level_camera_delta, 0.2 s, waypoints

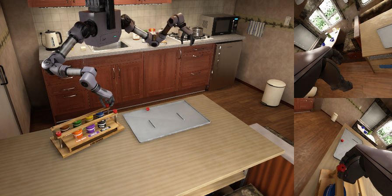R -257 711 1206, 0 100 0, 96 0 29, 17, tips 14 31 124, 22 64 125, 5 62 124, -12 42 56, -27 39 52. L 345 459 1831, 0 100 0, -82 0 57, 66, tips 15 -6 125, 24 -88 125, 5 -87 126, -11 -40 66, -27 -38 59. Base. Camera 1673, 0 48 88, 100 -1 0

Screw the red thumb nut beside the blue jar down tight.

R501499500499515499485t505528489i499485495m500489495r500500500l500500500 L500500500500500500500t500500500i500499500m500500499r500500499l500500500
